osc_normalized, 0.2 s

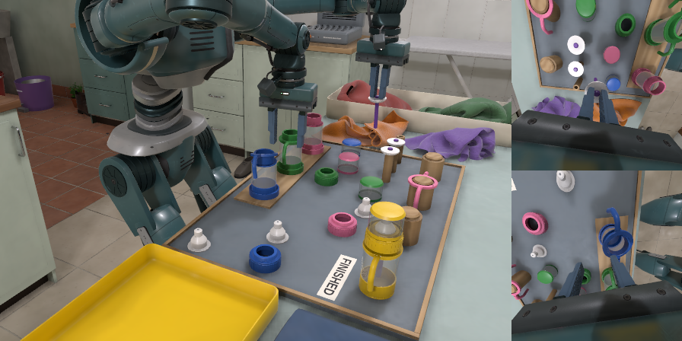R 333 -59 945, -1 0 -100, -99 -14 1, 49. L 457 190 1001, 1 1 -100, -99 12 -1, 11. Base. Camera 692 -854 1291, -43 79 -43, 88 48 0

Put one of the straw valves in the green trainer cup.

[0.097, -0.274, 0.002, 0.012, -0.002, -0.001, 0.37, -0.231, -0.188, 0.030, 0.000, 0.000, 0.000, 0.87, 0.000, 0.000, 0.000]
